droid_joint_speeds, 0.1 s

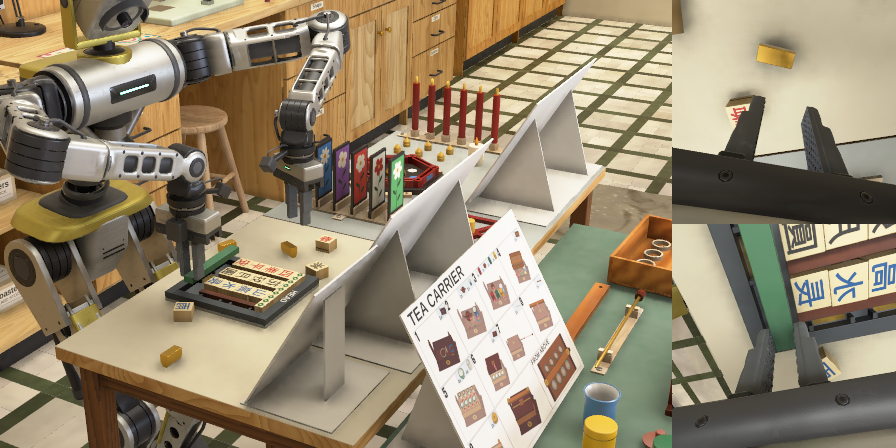R joints 97 36 -112 123 -94 71 -10, 338 -108 56, -1 2 -100, 100 10 0, 19. L joints 104 48 -117 122 -91 71 -36, 363 178 71, 0 0 -100, -95 31 0, 35. Torso joints 379. Base. Camera 1509 -1317 879, -53 75 -40, 82 58 0

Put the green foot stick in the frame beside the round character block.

[0.01, 0.07, -0.20, -0.07, 0.01, -0.34, -0.16, 0.90, 0.01, 0.00, 0.01, 0.00, 0.01, 0.01, 0.00, 0.68, -0.004, 0.000, 0.000, 0.00]
